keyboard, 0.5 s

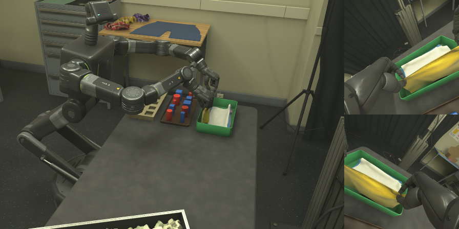R 206 811 1437, 12 99 9, 96 -10 -26, 0, tips 16 35 123, 17 49 123, 7 45 63, -10 43 56, -22 42 51. L 253 811 1630, 6 99 -15, -96 10 26, 0, tips 16 -39 123, 17 -54 124, 7 -45 63, -10 -43 56, -22 -42 51. Base. Camera 932, 2 51 86, 100 -4 0

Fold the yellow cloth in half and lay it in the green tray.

R> d22 f17 s6 k1 l2 L> d22 f17 s7 l1
